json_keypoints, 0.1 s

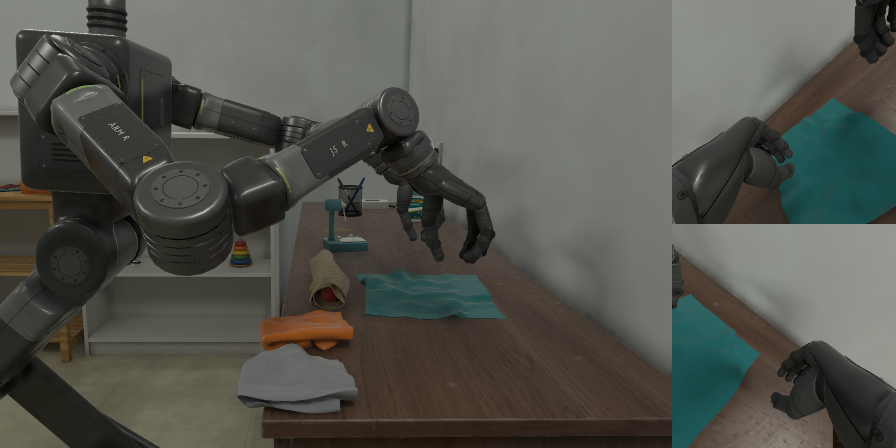R 578 -235 922, 3 4 -100, 100 5 3, 24, tips 15 27 125, 21 66 126, 4 67 125, -12 67 121, -28 69 109. L 571 -19 905, 3 -3 -100, -99 15 -3, 6, tips 15 -36 124, 21 -57 125, 4 -58 125, -12 -58 121, -28 -60 109. Base. Camera 375 -1007 1108, 4 98 -18, 100 -4 1
{"right": {"points": [574.8, -240.0, 1042.0, 556.1, -235.9, 921.5, 600.3, -233.8, 922.9], "thumb": [15.1, 27.4, 124.5], "index": [20.8, 66.5, 125.7], "middle": [3.9, 67.0, 124.8], "ring": [-12.2, 67.1, 121.3], "little": [-27.5, 69.0, 109.3]}, "left": {"points": [567.5, -15.2, 1024.6, 557.6, -17.2, 904.3, 583.5, -21.2, 905.1], "thumb": [14.9, -36.2, 124.1], "index": [21.1, -57.1, 125.3], "middle": [4.3, -57.7, 125.1], "ring": [-12.4, -57.8, 121.5], "little": [-27.5, -59.7, 109.4]}, "base": [0.0, 0.0, 0.000]}

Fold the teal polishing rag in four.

{"right": {"points": [582.8, -209.4, 1038.6, 563.0, -204.9, 918.3, 607.2, -202.8, 919.3], "thumb": [15.1, 27.5, 124.5], "index": [20.8, 66.3, 125.6], "middle": [3.9, 67.0, 124.7], "ring": [-12.2, 67.2, 121.3], "little": [-27.5, 68.7, 109.3]}, "left": {"points": [579.9, 12.8, 1026.4, 568.4, 10.1, 906.2, 594.6, 6.3, 906.7], "thumb": [14.7, -36.1, 124.1], "index": [21.1, -57.2, 125.3], "middle": [4.3, -57.8, 125.1], "ring": [-12.4, -58.1, 121.4], "little": [-27.4, -59.8, 109.4]}, "base": [-0.1, 0.0, 0.000]}
